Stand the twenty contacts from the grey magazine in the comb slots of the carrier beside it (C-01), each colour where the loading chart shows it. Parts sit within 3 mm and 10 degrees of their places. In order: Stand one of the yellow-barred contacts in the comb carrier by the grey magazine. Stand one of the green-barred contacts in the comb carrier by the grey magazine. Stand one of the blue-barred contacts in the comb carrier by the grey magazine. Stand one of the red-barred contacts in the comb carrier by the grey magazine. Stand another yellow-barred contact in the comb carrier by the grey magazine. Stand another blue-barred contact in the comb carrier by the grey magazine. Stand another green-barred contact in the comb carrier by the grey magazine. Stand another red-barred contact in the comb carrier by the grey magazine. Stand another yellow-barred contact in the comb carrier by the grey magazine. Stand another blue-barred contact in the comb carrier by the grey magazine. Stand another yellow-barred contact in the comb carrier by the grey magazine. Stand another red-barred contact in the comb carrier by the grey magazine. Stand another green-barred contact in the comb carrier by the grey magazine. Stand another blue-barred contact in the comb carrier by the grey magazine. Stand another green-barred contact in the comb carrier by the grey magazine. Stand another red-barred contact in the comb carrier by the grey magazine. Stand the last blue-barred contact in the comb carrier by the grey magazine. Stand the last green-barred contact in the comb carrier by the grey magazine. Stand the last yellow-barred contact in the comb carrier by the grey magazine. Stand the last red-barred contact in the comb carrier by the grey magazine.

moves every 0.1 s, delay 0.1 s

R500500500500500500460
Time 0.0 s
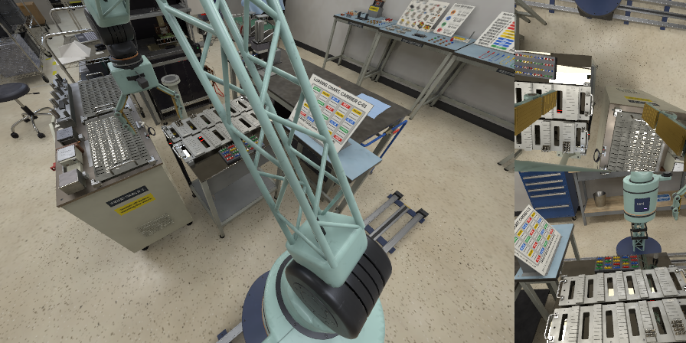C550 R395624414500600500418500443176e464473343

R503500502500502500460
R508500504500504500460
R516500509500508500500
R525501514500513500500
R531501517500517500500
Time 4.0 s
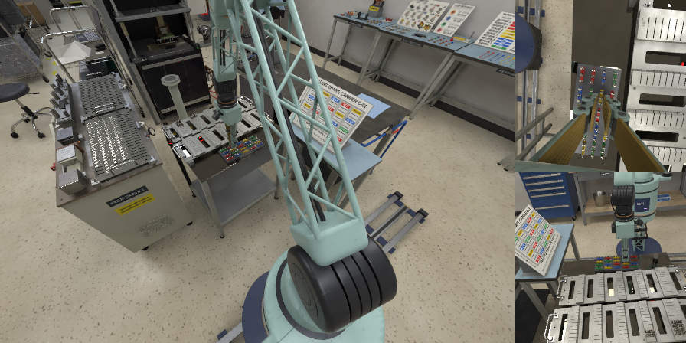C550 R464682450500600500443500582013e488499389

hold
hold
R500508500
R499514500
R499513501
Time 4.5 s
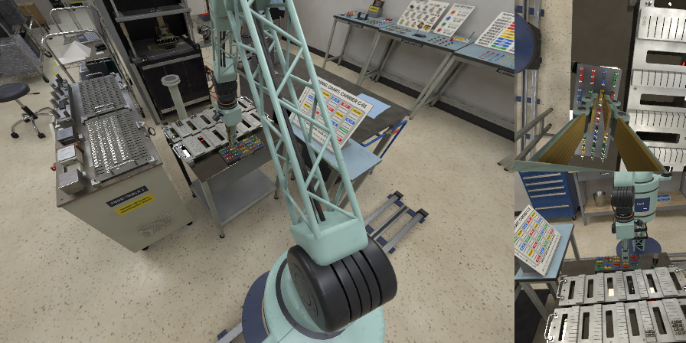C550 R464685450500600500443500582013e487501390

R500505500
hold
R500501500
hold
R500500500500500500487
hold
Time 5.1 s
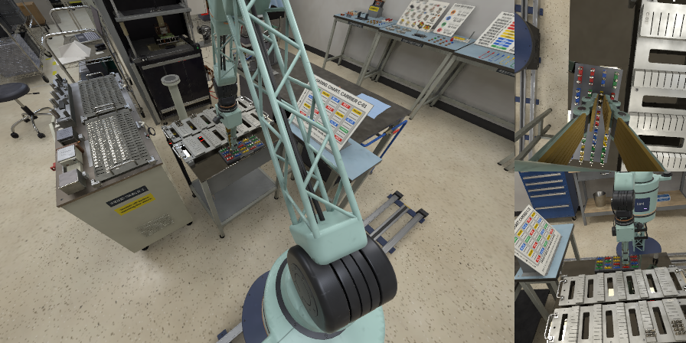C550 R464686450500600500443500582013e487502391

R500500500
hold
hold
hold
R500499500
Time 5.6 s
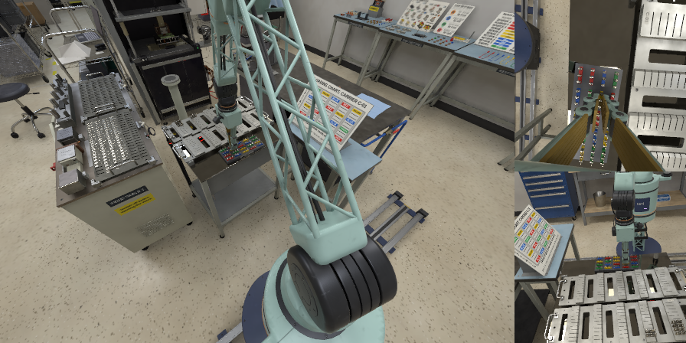C550 R464686450500600500443500582007e487502391

R500497500
R500489500
R500478500
R494470504
R484468512499499500500
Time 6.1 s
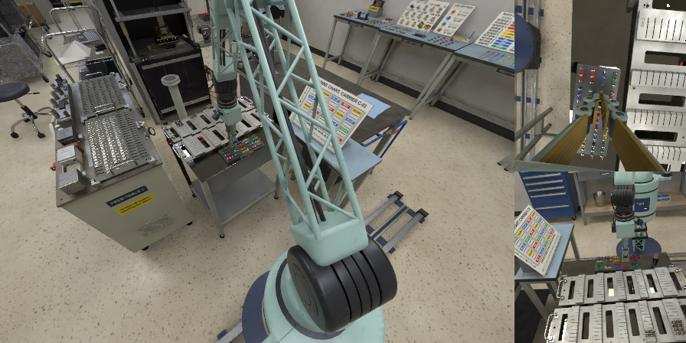C550 R463678451500600501443499582007e488497387

R473475521
R465486526499499500500
R461496530500498500500
R460501530
R461501530502499501500
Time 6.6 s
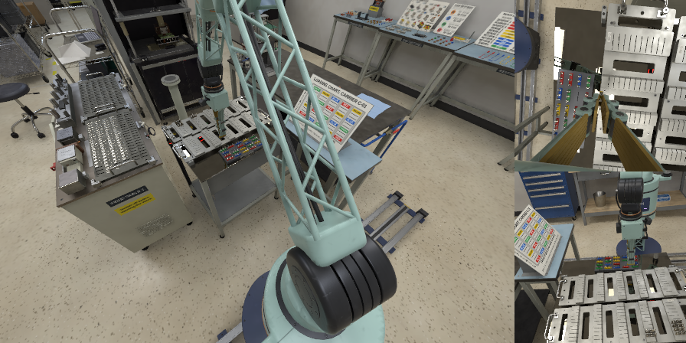C550 R445670464501600498441502581007e480503389

R460501530502498501500
R460502530
R461504530502499502500
R464508527502498502500
R470514523
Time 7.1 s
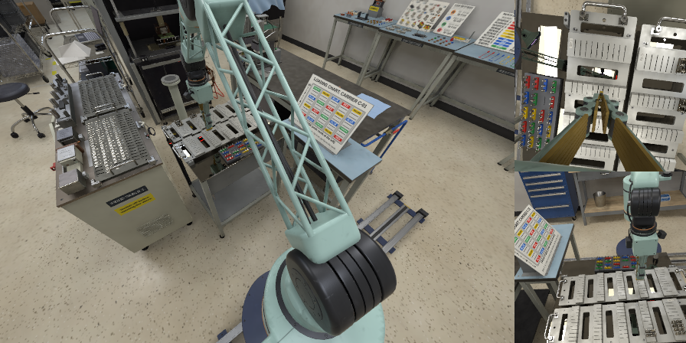C550 R424671480501600498439502579007e468520395

R479518516
R490517508
R497510503502499502500
R499505500
hold
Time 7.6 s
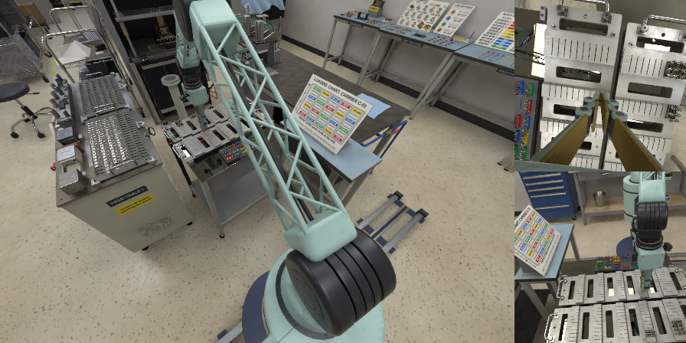C550 R418678484500600500438500578007e465528398

R500500500
hold
R500502500
R500506501
R500507501
R500504502
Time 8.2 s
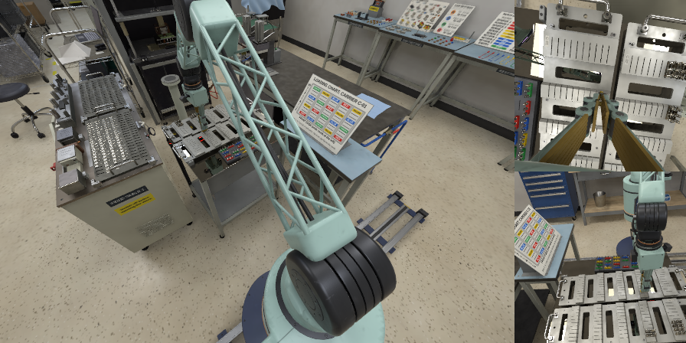C550 R418679484500600500438500578007e465529399

R499502502
R498502502
R499503501
R500503501
R500503500
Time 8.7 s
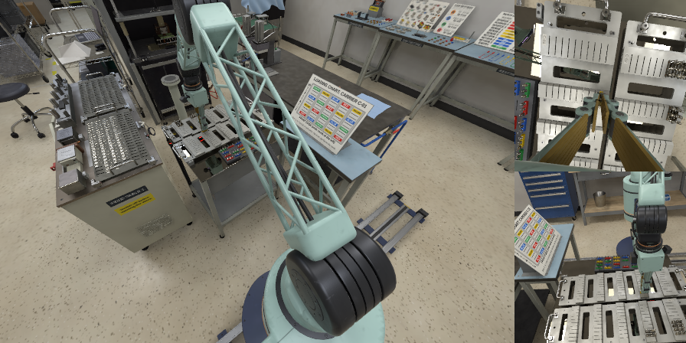C550 R418680485500600500438500578007e465530399

R500503499
R501502499
hold
hold
R500501500500500500515
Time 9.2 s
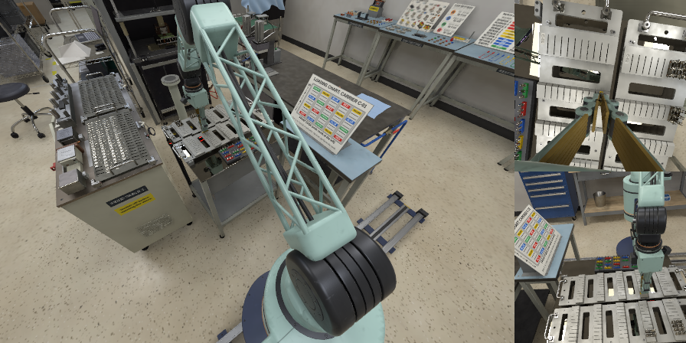C550 R418681485500600500438500578007e465530399

R500501500500500499506
hold
hold
R500498500
R500493499
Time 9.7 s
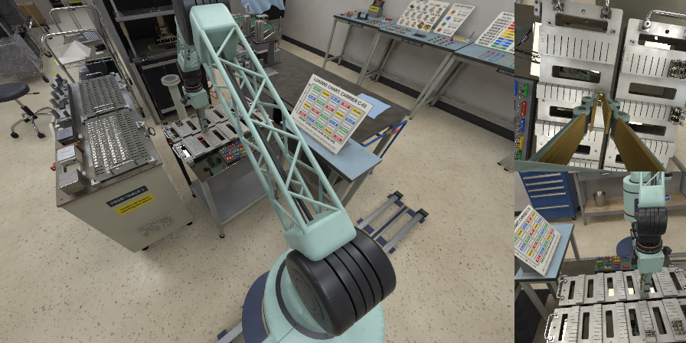C550 R418682485500600500438500578013e464530399

R502486497
R511482487500501500500
R521482476
R529487468500502500500
R532494464499502500500
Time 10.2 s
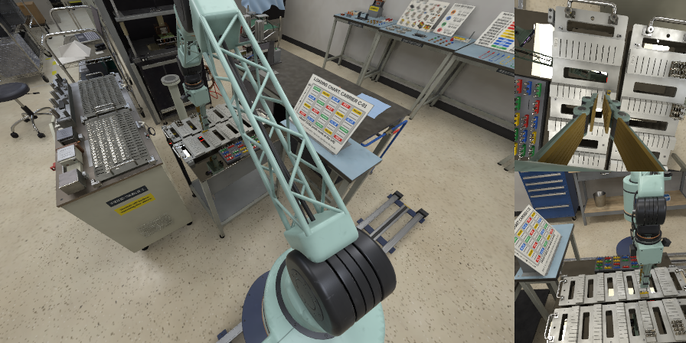C550 R424674478500600501439499579013e469515393

R533500463498502500500
R533500463498502499500
R533501462498502499500
R532504463498502499500
R527511469
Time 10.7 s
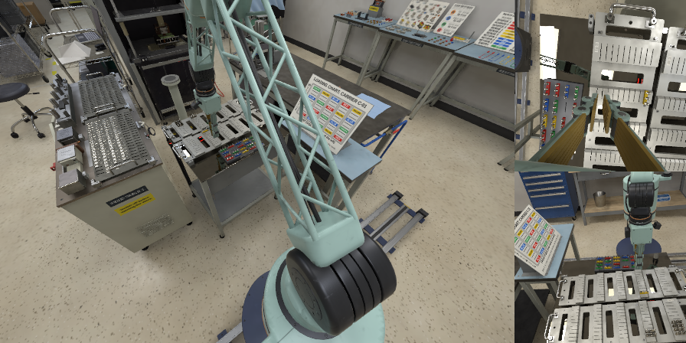C550 R442674457499600502442498581013e478500385

R520518477498501499500
R512519487
R505513495498501499500
R501507499
R500502500
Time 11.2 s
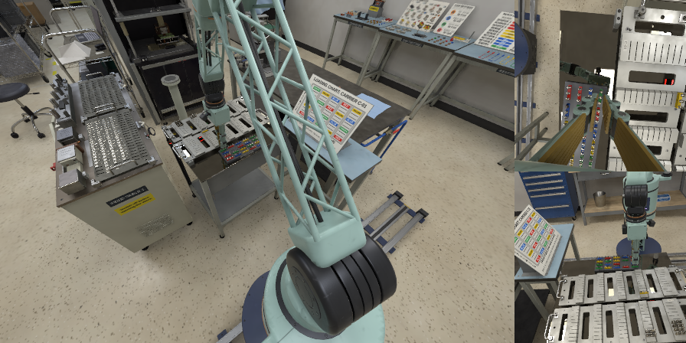C550 R450682449499600501443499582013e480501387

hold
hold
R500508500
R500515500
R500514500
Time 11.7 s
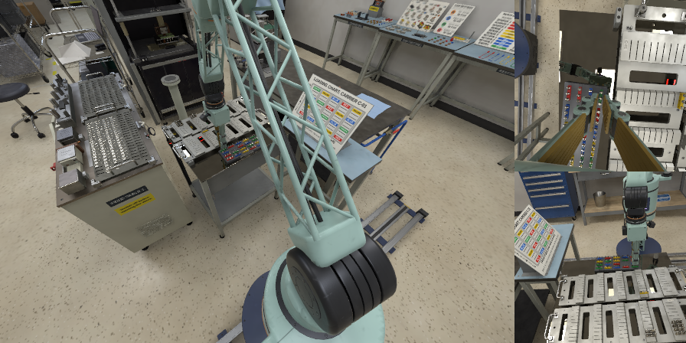C550 R450684449500600500443500582013e479503388

R500506500
hold
hold
R500500500500500500487
hold
hold
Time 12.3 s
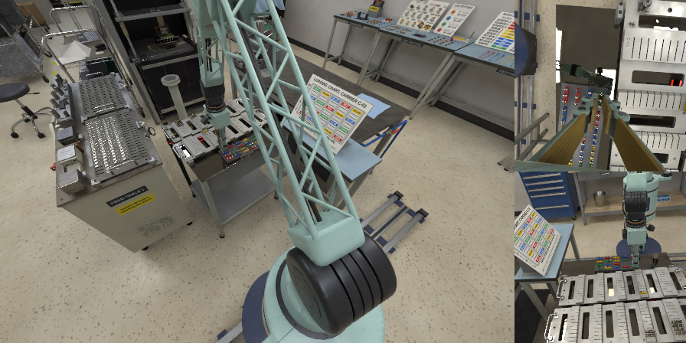C550 R450686449500600500443500582013e478504389

hold
hold
hold
hold
R500497500
R500493499
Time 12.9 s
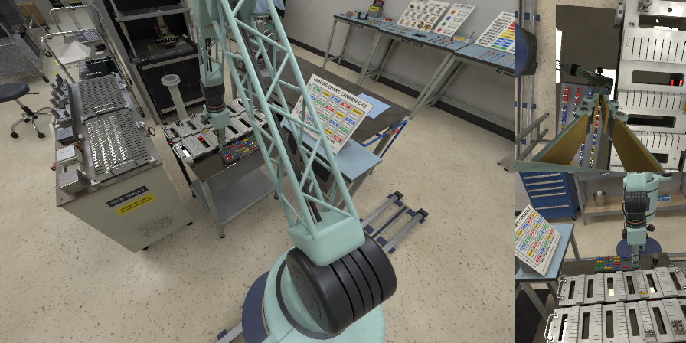C550 R450686449500600500443500582007e479504389

R500484499
R498475501
R488469505499499499500
R475470509
R464481513499499499500
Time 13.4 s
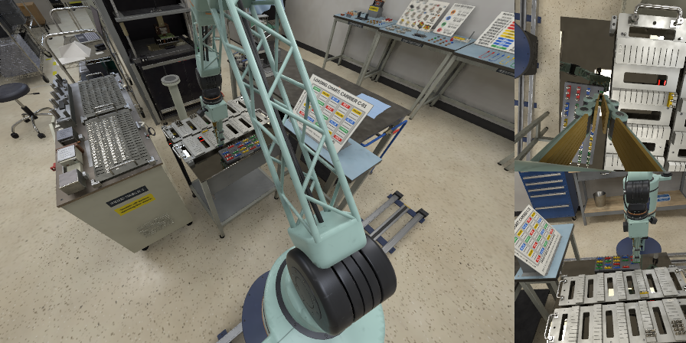C550 R444673451500600500443500582007e478497383

R458491516500498500500
R454499517
R453501517501498501500
R453501517
R454501517
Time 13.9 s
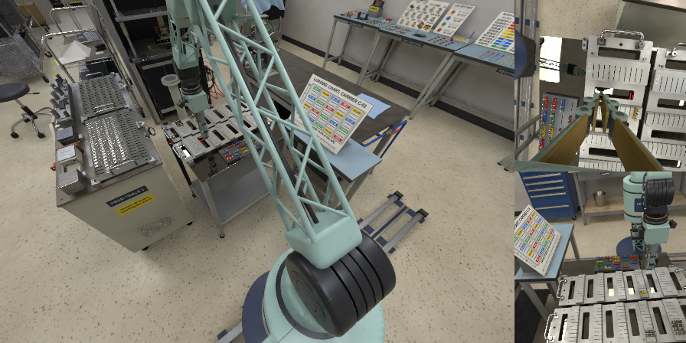C550 R420670459501600499440502580007e465507384

R454503517501498502500
R455505517
R462512514
R471517511502499502500
R482517506502498502500
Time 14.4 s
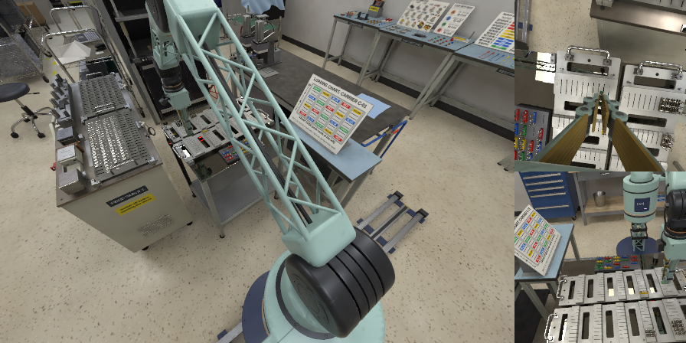C550 R399674467501600499439502579007e453523388

R492513503
R499507501
hold
hold
hold
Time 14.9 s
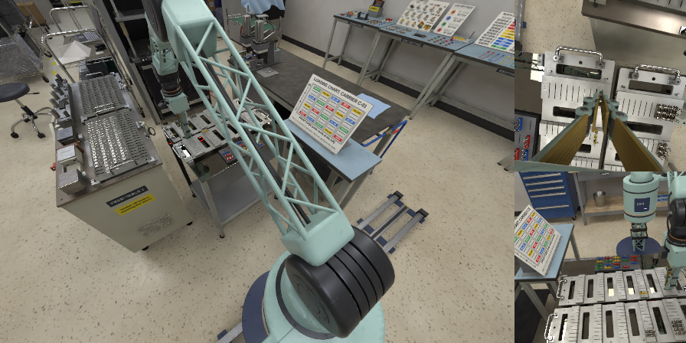C550 R397678468500600500438500578007e452525389

R500505500
R500507501
R500506502
R499502502
R498502502
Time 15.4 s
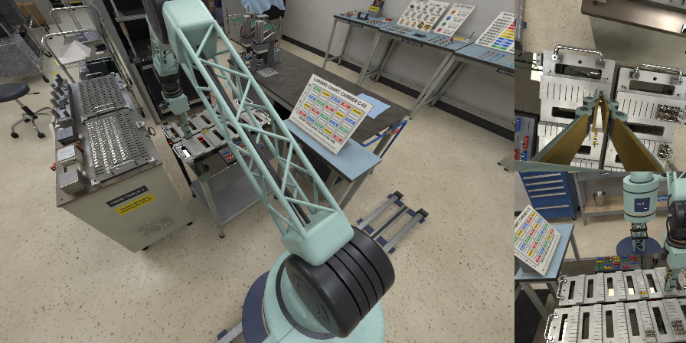C550 R397680468500600500438500578007e452527390

R498502502
R499503501
R500503500
R501503500
R501503499
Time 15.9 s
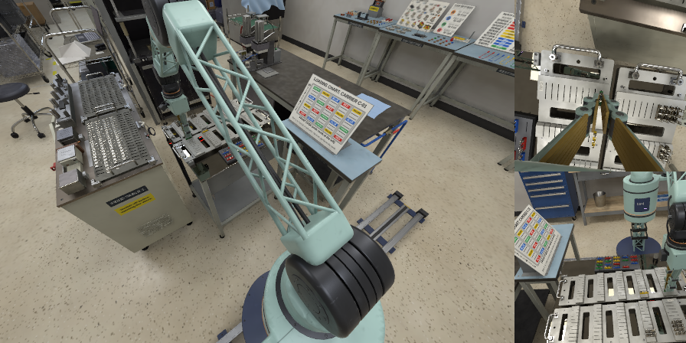C550 R397681468500600500438500578007e452527390

hold
hold
R500500500
hold
R500501500500500500514
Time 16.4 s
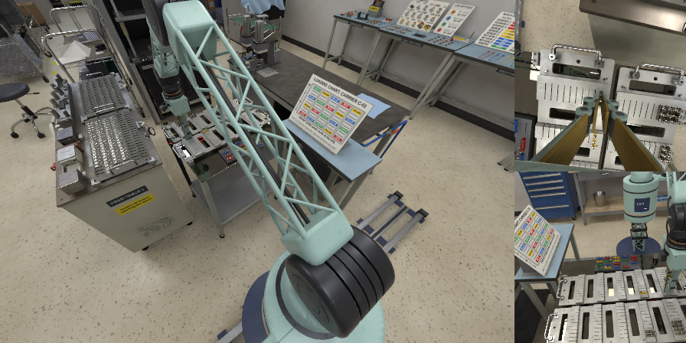C550 R397681468500600500438500578007e452527390

R500500500500500500506
hold
R500500500
R500499500
R500493500
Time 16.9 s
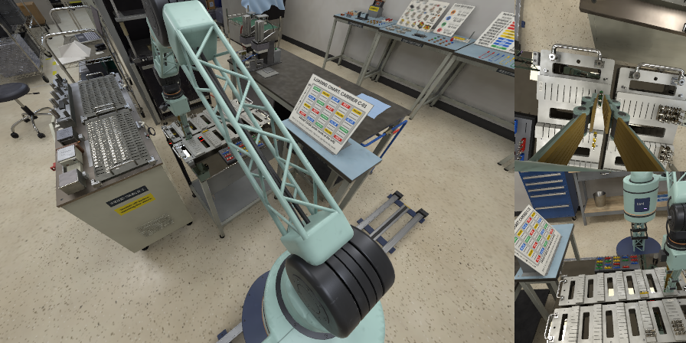C550 R397681468500600500438500578013e452527390

R503486498
R516482493500501500500
R531482486
R542488481500501500500
R546495479499502500500
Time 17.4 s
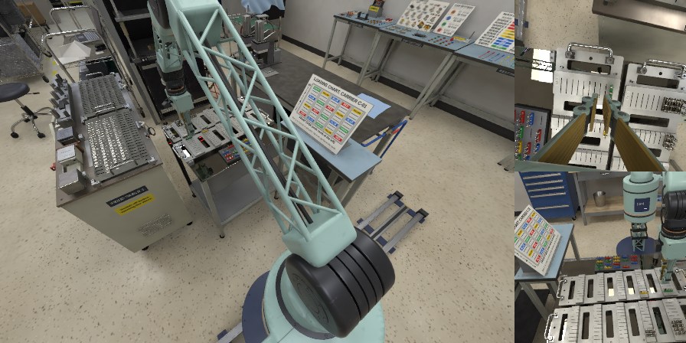C550 R408674463499600501439498579013e459514386

R548499479
R548499479498502499500
R548499479
R548501479499501498500
R547502479499501498500
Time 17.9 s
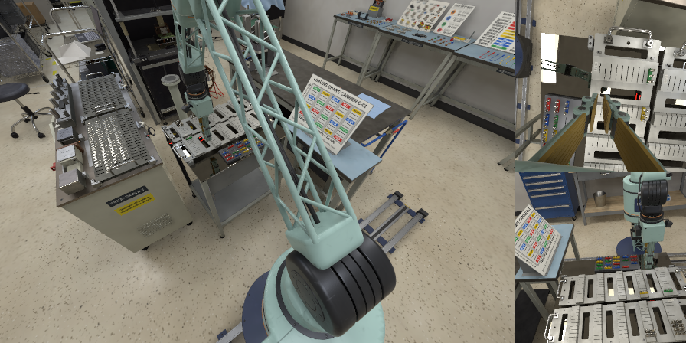C550 R435673451498600501441498581013e473500383

R545504480498502498500
R540511483
R530517487
R517518492499501498500
R507515497
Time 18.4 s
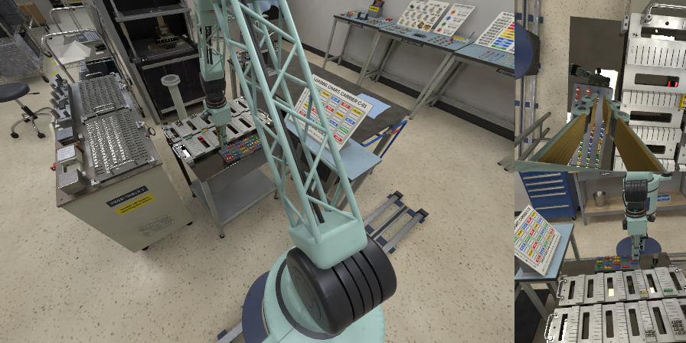C550 R453680443499600501443499582013e482496384

R501508499
hold
hold
R500508500
R500515500
